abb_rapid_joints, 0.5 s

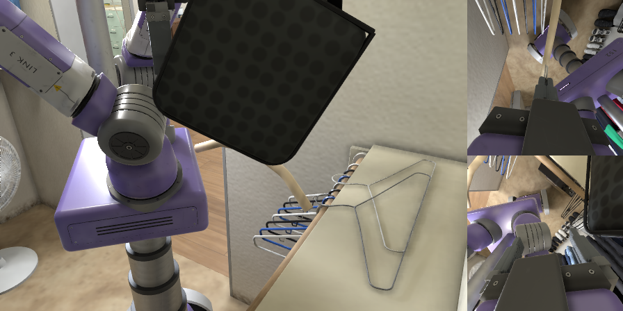R joints 11 -49 15 123 -9 105 -3, 94 -231 1334, 0 0 -100, 0 -100 0, 94. L joints -70 51 -72 112 -150 -73 112, 340 69 1113, -30 -2 -95, -78 -57 26, 4. Torso joints 329. Camera 85 -827 1458, 17 88 -45, 98 -21 -4
T_ROB_R: MoveAbsJ [10.8,-48.9,14.7,122.6,-9.4,104.7,-3.4], vmax, fine, tool0;
T_ROB_R: g_MoveTo 94.0;
T_ROB_L: MoveAbsJ [-70.0,50.8,-71.8,111.6,-149.6,-73.0,111.6], vmax, fine, tool0;
T_ROB_L: g_MoveTo 3.5;
Set_torso [329.0];

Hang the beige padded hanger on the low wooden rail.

T_ROB_R: MoveAbsJ [10.8,-49.0,14.7,122.7,-9.4,104.8,-3.4], vmax, fine, tool0;
T_ROB_L: MoveAbsJ [-77.9,62.1,-59.5,115.0,-132.7,-56.3,120.0], vmax, fine, tool0;
T_ROB_L: g_MoveTo 0.0;
